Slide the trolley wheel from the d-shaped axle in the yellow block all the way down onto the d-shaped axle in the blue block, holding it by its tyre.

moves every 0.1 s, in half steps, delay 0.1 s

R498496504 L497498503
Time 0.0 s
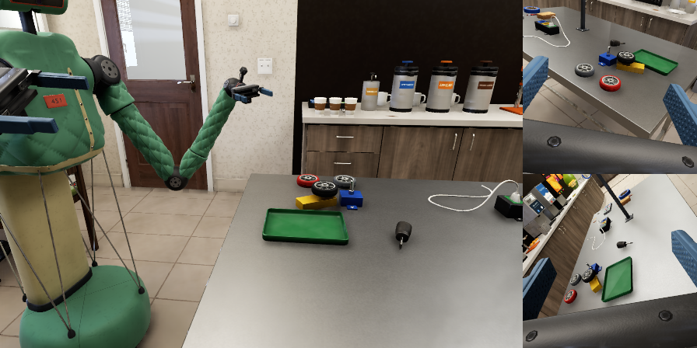C521 R428519374600507505502539408110e285604370 L497543572554507416416512447110e397641602

R504500507500500503500
R515504514501502504500 L500498503
R534514526502504511500
R556526541505506520500
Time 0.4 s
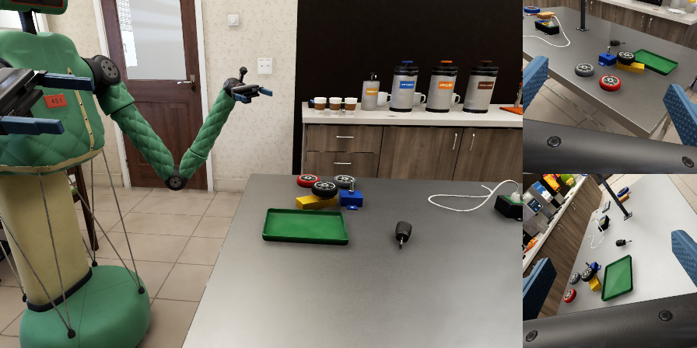C521 R431520375599509504500540408110e286603370 L497543572554507416416512447110e397641602

R575534554504508526500
R583540560505508530500 L498498504
R584542564505508530500
R581540564505508530500
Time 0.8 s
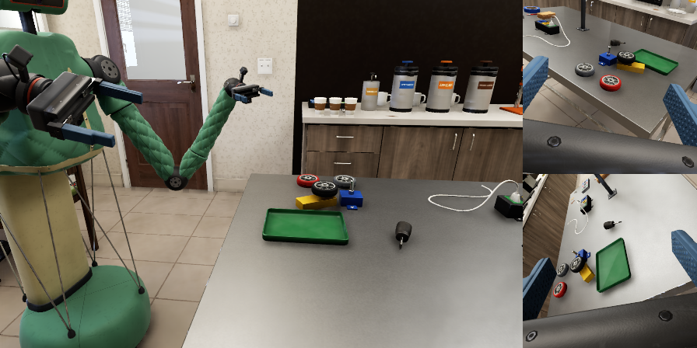C521 R447528386596528500487542410110e301598366 L498543572554507416416511447110e397641602

R586540566507510532500
R583538563507510532500 L497498503
R586542566507508532500
R584542564505508530500
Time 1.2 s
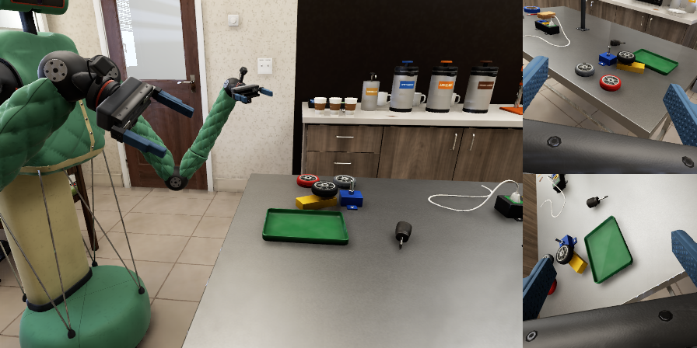C521 R464537399587548495472542414110e325594368 L497543572554507416416511447110e397641602

R583540566505508530500
R581538564505510530500
R583538566507510532500
R583540566507508532500e618486566
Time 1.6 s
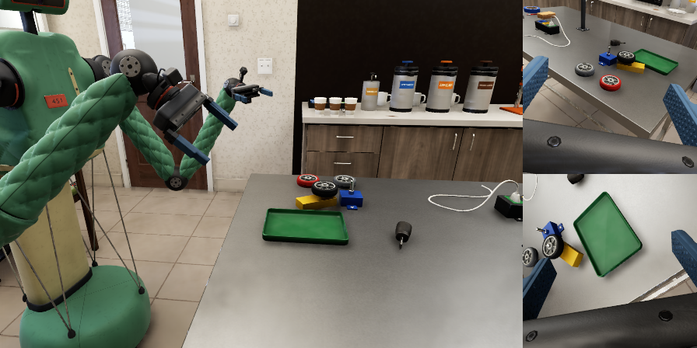C521 R483547412574567492458538418110e350591377 L497543572554507416416512447110e397641602

R581538564507508529500e608478564
R580538565507510529500e595452544
R580536565505510530500e588426529
R579538561505508530500e587428537
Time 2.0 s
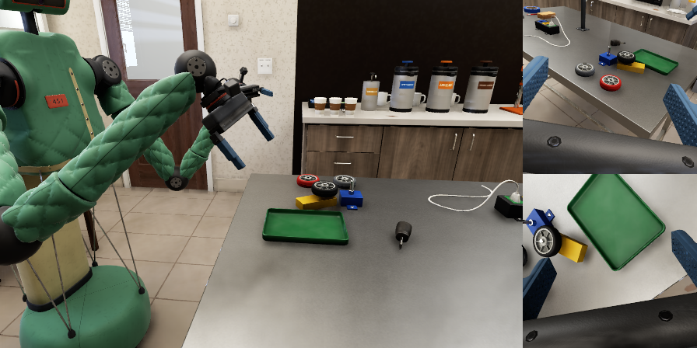C521 R500556425557582492445531423110e372585388 L498543572554507416416511447110e397641602

R580538563508508530500e589430549
R580538563508510530500e590436562
R579534561507510529500
R580536563507508529500
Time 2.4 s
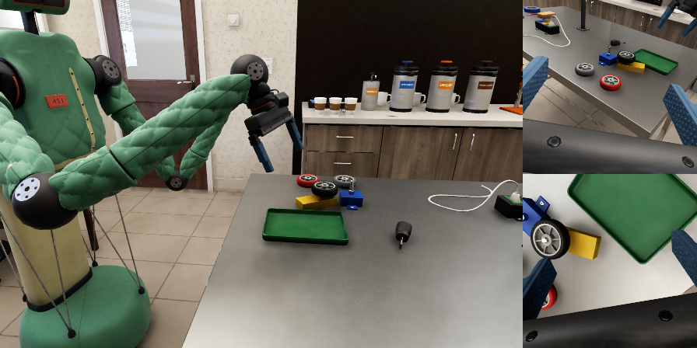C521 R518564438537593493434521428110e390570396 L497543572554507416416511447110e397641602

R580536563507508529500
R579536561507508529500 L497496500
R575532559506508527500
R570532558504508526500
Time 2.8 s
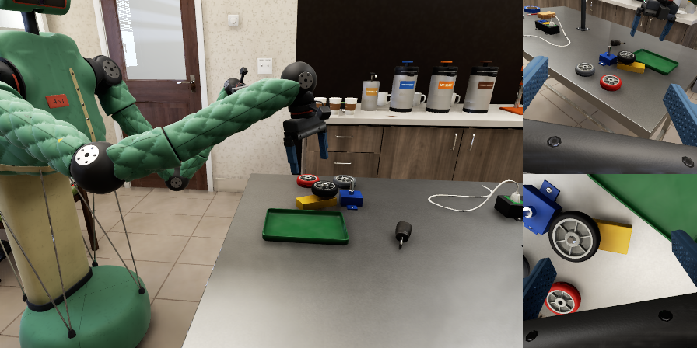C521 R535573451515599496426508433110e408559417 L498543573554507416416511447110e397641602

R553524544505506520500
R534516529504504513500
R515508511
hold
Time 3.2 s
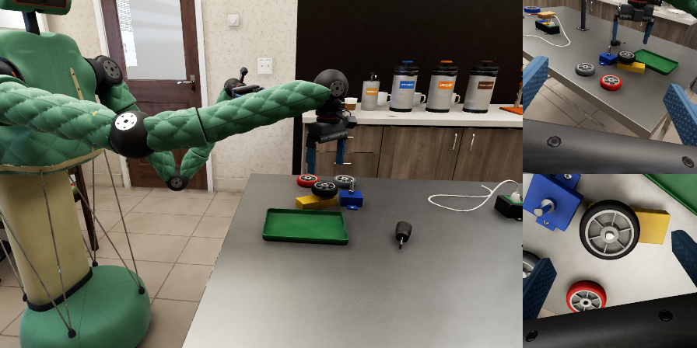C521 R546577460501600498423499436110e421546440 L498543573554507416416511447110e397641602

R497498500501500499500
hold
R497498503500500500485
R497502500
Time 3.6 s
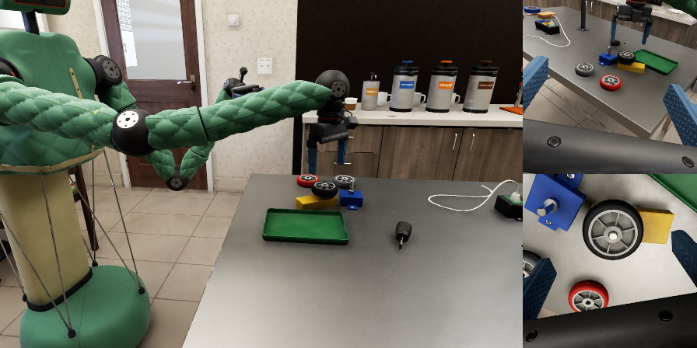C521 R546578460501600498423500436110e421545441 L498543573554507416416511447110e397641602

R496510498
R495526497503500500500
R495546497
R494556500
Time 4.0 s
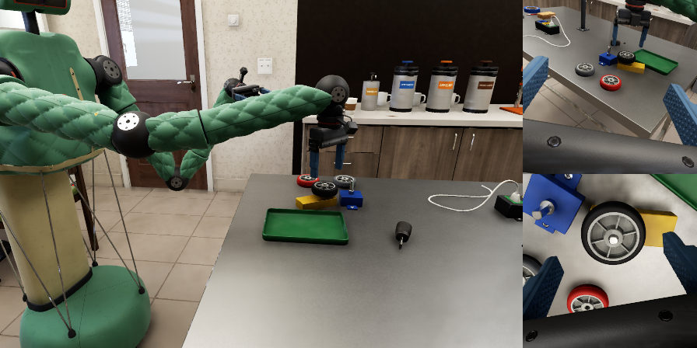C521 R546582460501600499423500436095e421547441 L498543573554507416416511447110e397641602

R494558500501500501500
R494546500
R493532498
R493514498
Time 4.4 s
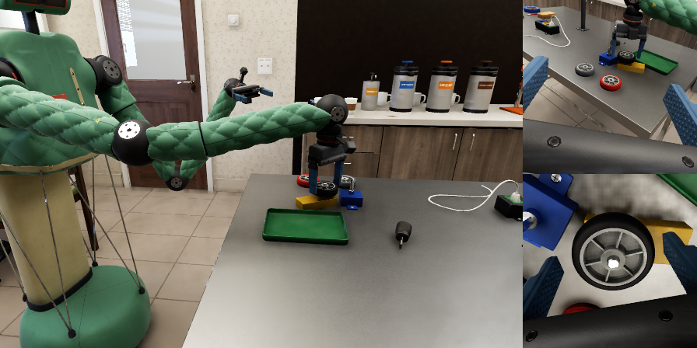C521 R546594460500600499423500436095e420552442 L498543573554507416416511447110e397641602

R496502498
hold
hold
R497496500500500500460
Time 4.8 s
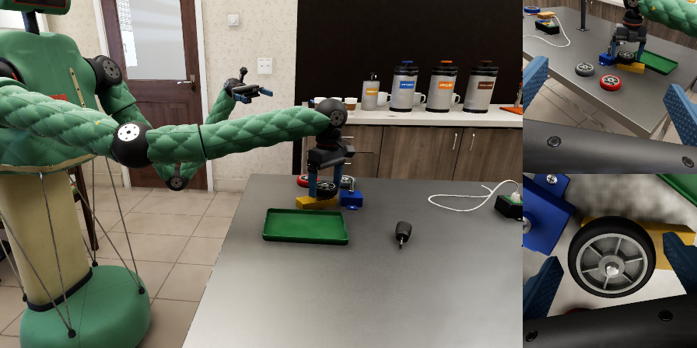C521 R546595460500600499423500436095e420553442 L498543573554507416416511447110e397641602

R496496498500500500460
R494494500501500499460
hold
hold
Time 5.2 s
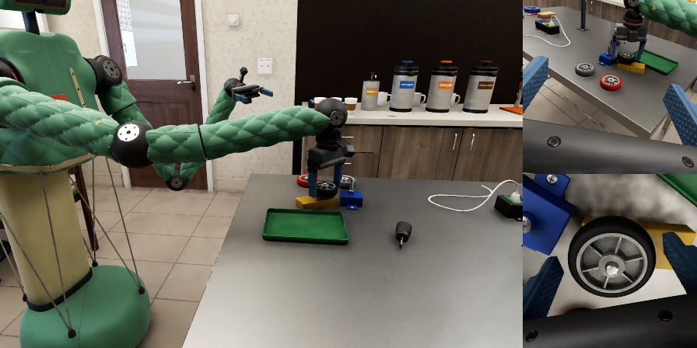C521 R545595460500600500423500436095e420553442 L498543573554507416416511447110e397641602

R497498500501500501460
R497498500500500500490
R497494500500500500490
R496488498500500500490
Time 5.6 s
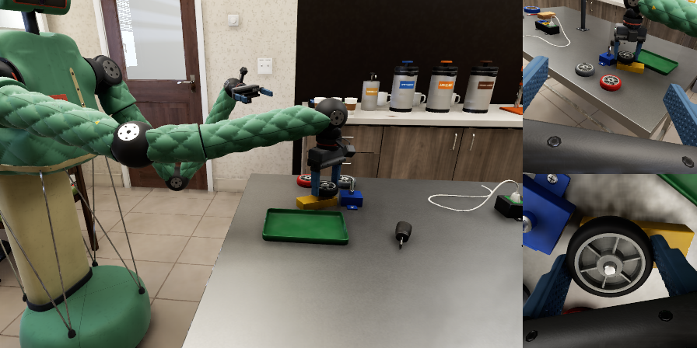C521 R546595460500600500423500436074e420553442 L498543573554507416416511447110e397641602

R494476500e513484529
R494462500
R493450501500496500500
R490442504500492500500
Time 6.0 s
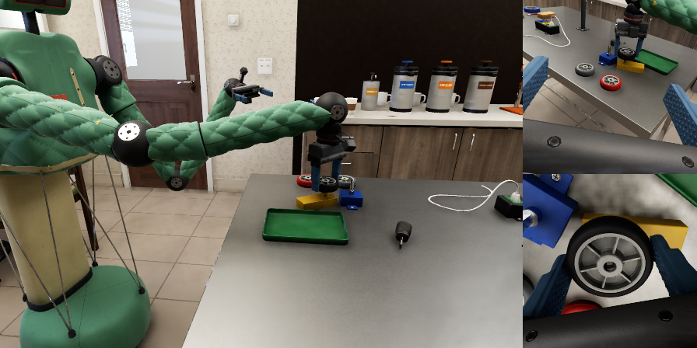C521 R546590460500600500423500436074e420553442 L498543573554507416416511447110e397641602

R481454509500484500500
R469474514500472500500
R465490515501464501500
R464496516501462501500
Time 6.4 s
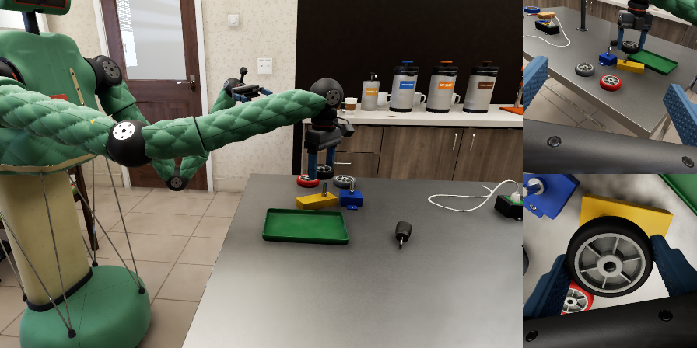C521 R541583462500600499434500425074e419551438 L497543573554507416416511447110e397641602

R465496521501462501500
R464496519500462500500
R462496518500462500500
R462498518501462501500
